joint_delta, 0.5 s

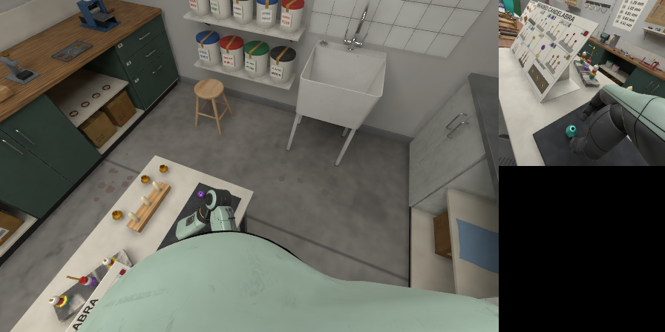R joints 5 -4 100 40 -102 -71, 380 108 72, -26 6 -96, 21 98 0, 24, tips 19 26 149, 20 86 150, 8 53 89, -13 48 80. Torso joints 841. Base. Camera 98 -23 953, 53 -18 -83, -32 -95 0

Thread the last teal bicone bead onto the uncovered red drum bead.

R485493485496526497499t500500500i499500500m500500500r500500500 B500500500
